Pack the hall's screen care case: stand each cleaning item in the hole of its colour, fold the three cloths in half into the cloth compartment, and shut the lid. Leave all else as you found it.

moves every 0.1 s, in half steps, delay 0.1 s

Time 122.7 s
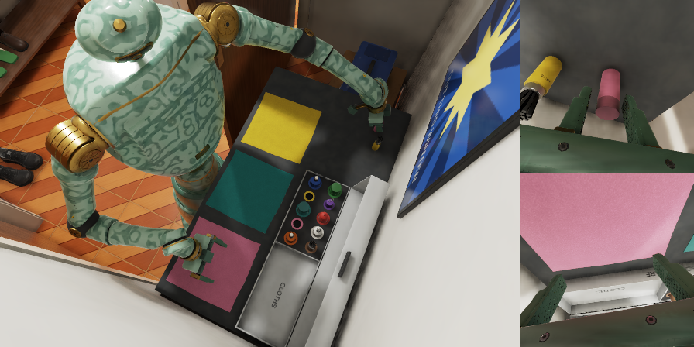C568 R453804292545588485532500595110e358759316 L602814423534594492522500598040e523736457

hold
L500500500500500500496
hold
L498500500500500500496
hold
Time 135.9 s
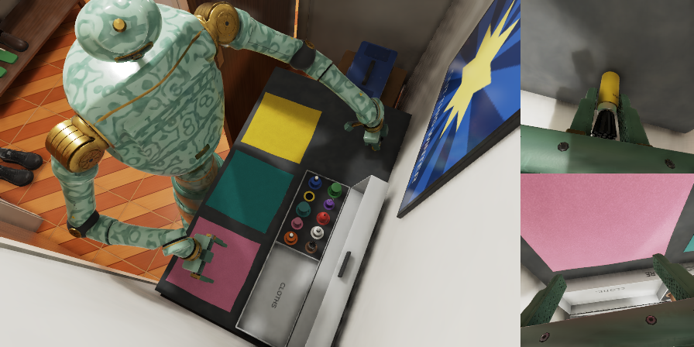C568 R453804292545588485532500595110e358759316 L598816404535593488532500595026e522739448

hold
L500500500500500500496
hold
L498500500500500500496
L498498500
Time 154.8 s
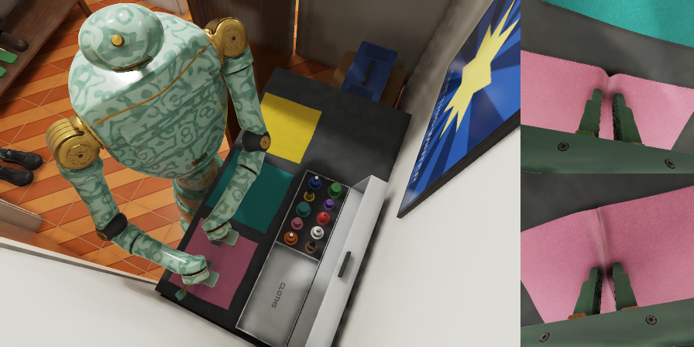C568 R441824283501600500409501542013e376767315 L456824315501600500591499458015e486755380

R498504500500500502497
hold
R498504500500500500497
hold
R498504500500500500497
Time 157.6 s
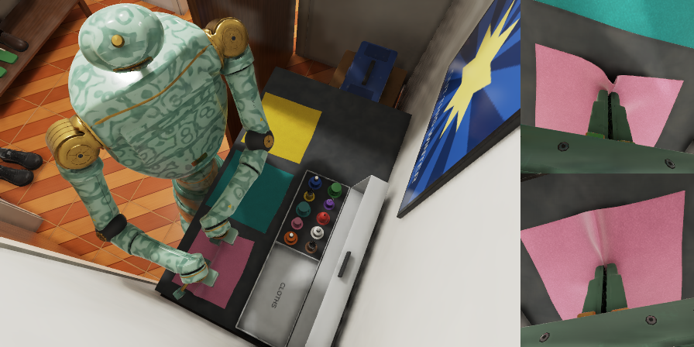C568 R441816283500600500409500542002e376767315 L456816316500600499591500458001e489754380

R500482498 L500484500
R500488498 L500490500
hold
hold
hold
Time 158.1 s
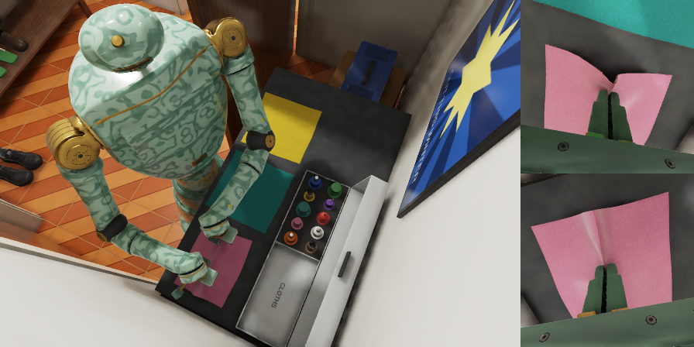C568 R441813283500600500409500542002e376767314 L456813315500600500591500458001e489754380

R500486498500500498500 L502486502500500498500
R500470498498500496500 L502472502500500496500
R500458498498500496500 L502462500500500496500
R502450496498500496500 L502454500500500496500
R502442496498502496500 L504442500498500494500
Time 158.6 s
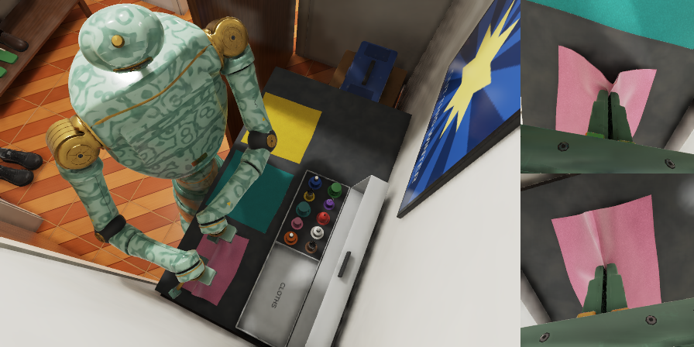C568 R442806283503600499409503541002e375766313 L456806315502600499591498458001e491753379

R504436496496502494500 L504436500498500492500
R508432494496500494500e494476462 L508436500500500492500
R511434491498500492500e488462443 L512440497500500492500
R521444487495500490500e493462448 L523446489497500490500
R533454482493500486500 L535456484495500486500
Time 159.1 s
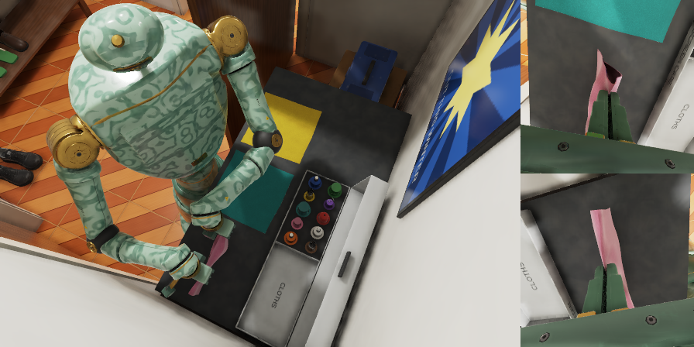C568 R444789282509599496410510542002e374761305 L458789314509599495590490458001e495747375

R545462477493500482500 L547466481493500482500
R555470475491500483500 L555474479493500482500e514484493
R558478470491500485500 L559482474493500484500e512490497
R560486470491500487500 L560490472493500484500e512490499
R562490468493500486500 L564496472495500486500e514492501
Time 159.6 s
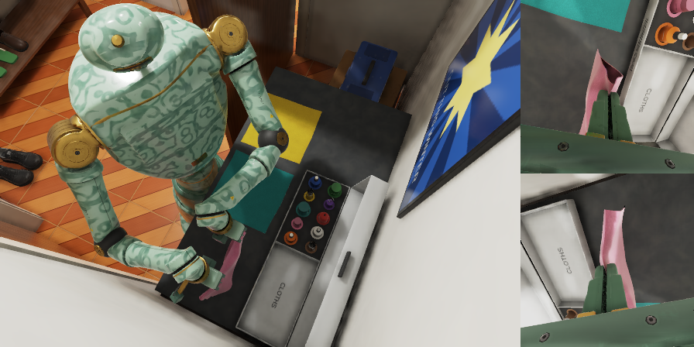C568 R460781275524596489412526540002e384758302 L474781307525596488587473459001e500740373

R562494470493502486500 L564498472495500488500
R562496468491502487500 L564500472493500488500
R562496468491500487500 L564500472493500488500
R562498470493500488500 L564500472495500488500
R562498470493500488500 L564500472495500488500
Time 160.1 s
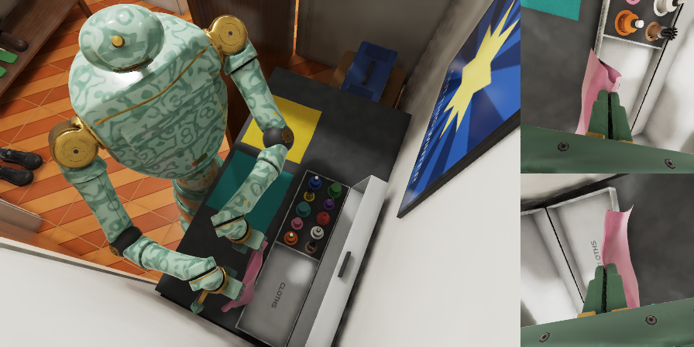C568 R475781268534593485416537539002e393756302 L490781300534593484584463461001e503738373

R562496470493500486500 L564502472493500488500
R560496470493500486500 L562502472493500488500
R558496470493500488500 L561500474493500488500
R556496472493502488500 L557500474495500488500
R551498475493502490500 L553500477495500490500
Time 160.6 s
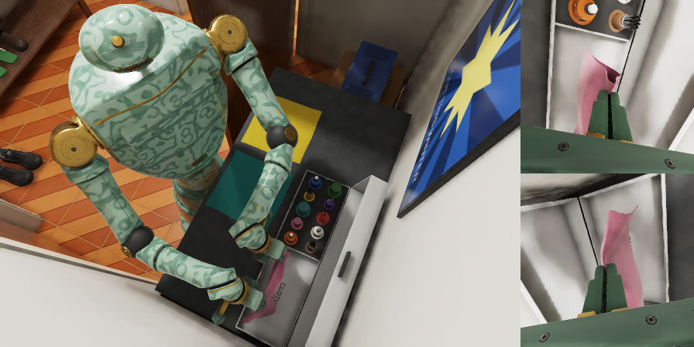C568 R494781259544588481420548537002e406750300 L508781291544588480580452463001e506734371

R545496477493500490500 L547500479495500490500
R539496480496500492500 L543500483496500492500
R533498482496500492500 L537500486496502492500
R527496484 L531500488
R521496489496502494500 L525500490498500494500
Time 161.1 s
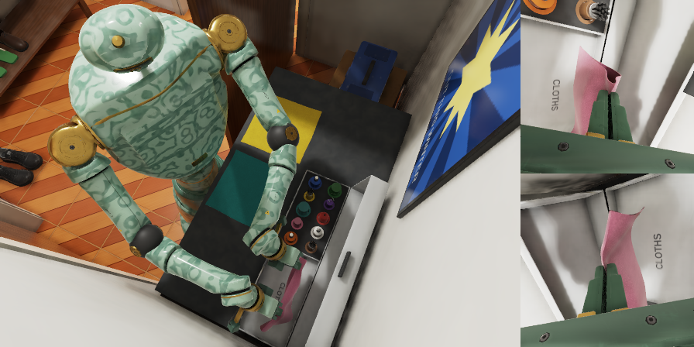C568 R504781254549584478423554535002e413744300 L519781286549584477576446465001e506731370

R515498491 L518500493
R511498491 L512500497
R506496496500500498500 L508500500500500498500
hold
R498498498
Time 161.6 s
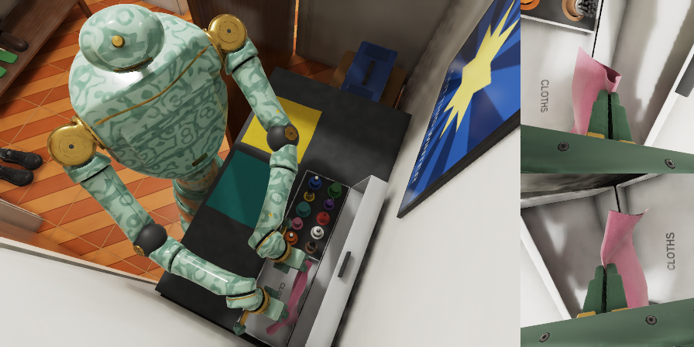C568 R507781253551583477425556535002e415742300 L522781285551583476575444465002e506730369

hold
hold
hold
hold
hold
hold
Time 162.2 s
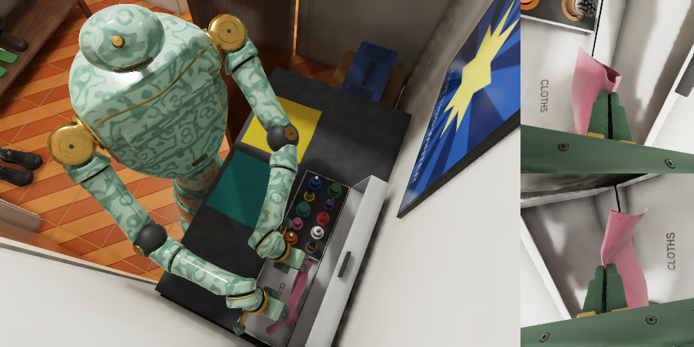C568 R507781253551583477425556535002e415742300 L522781285551583476575444465002e506730369

hold
hold
hold
hold
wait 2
R508504496 L510506497
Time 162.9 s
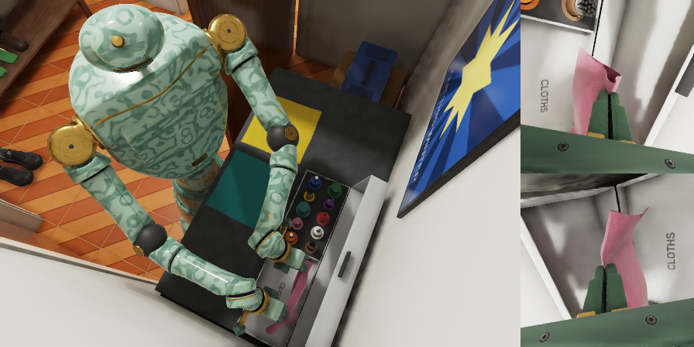C568 R507781253551583477425556535002e415742300 L522781285551583476575444465002e506730369

R515510491 L518512493
R519518489 L524520493
R519524489 L522526493
R511530491 L514534495
R502536496 L506538500
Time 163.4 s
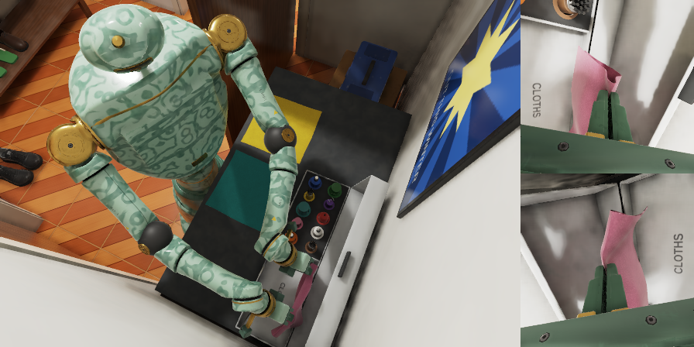C568 R512785251551583477425556535002e421738300 L526785283551583477575444465002e504729368

R494536500 L496538504
R486532505498500500500 L487536509
R477528509 L479532513
R469526512 L473528516
R467524514 L469526516
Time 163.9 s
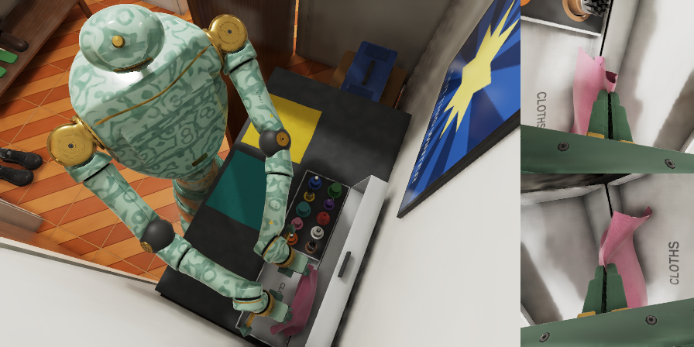C568 R510794252551583477425556535002e419741302 L524794284551583476575444465002e500733368

R467522514 L469526516e497514508
R471520512 L475522516
R478516507 L481516511
R486508503 L488508507
hold
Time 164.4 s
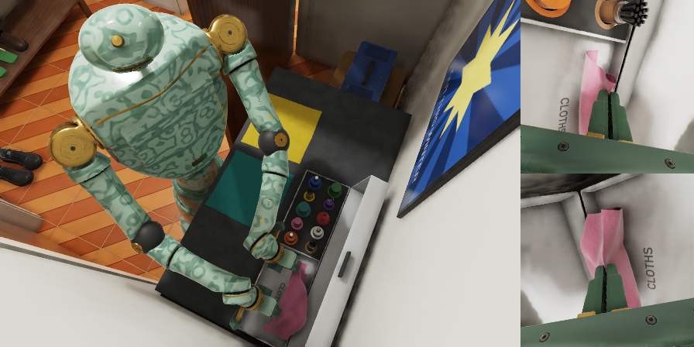C568 R502800256551583477425556535002e411749303 L517800287551583476575444465002e500737370

hold
hold
hold
hold
hold
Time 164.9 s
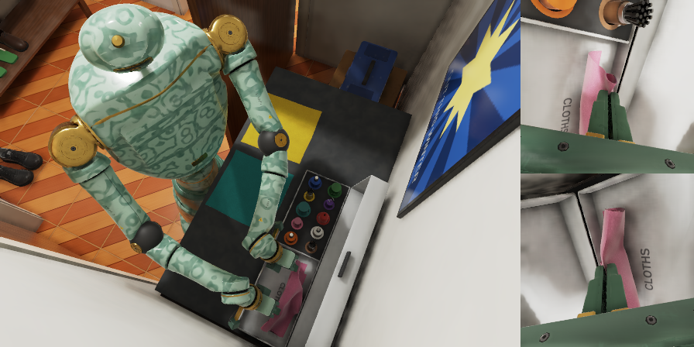C568 R502801256551583477425556534002e410750303 L516801288551583476575444465002e499737370

hold
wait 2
R490504503500500502500 L492504506500500502500
R480508507502500504500 L483510511502500504500
R475512510502500506500 L477514513504500506500
R471514512502502508500 L471514514504500506500
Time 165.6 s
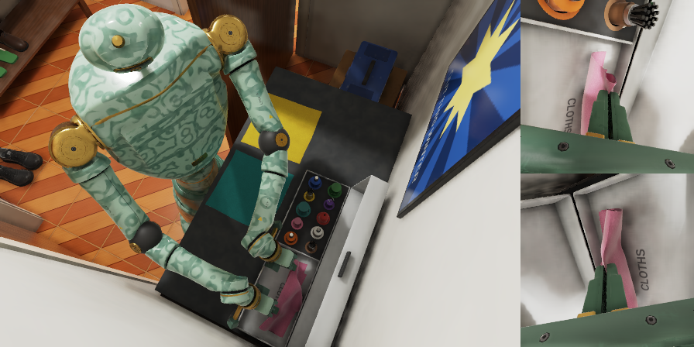C568 R500802257550584478424555535002e408751303 L514802289549584477576445465001e500738371

R469516512502502508500 L469516514504500508500
R469516512504500508500 L471518516504500508500
R471518512505500510500 L473520516504500508500
R473520510505500510500 L477520513505498510500
R476522507505500512500 L479522511505500512500
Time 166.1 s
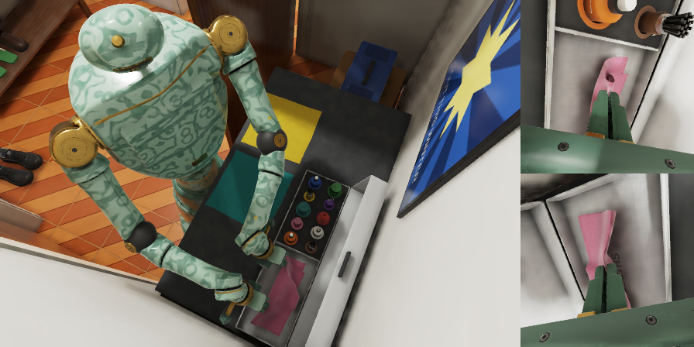C568 R492806260544588480420548537002e404754304 L506807292543588480579452463001e498741372

R478524507505500512500 L481524509507500512500
R480524507505500512500 L483524509507500512500
R480522505505500512500 L485524509505500512500
R484518505503500510500 L486520507504500508500
R490512505502500508500 L490512507504500506500
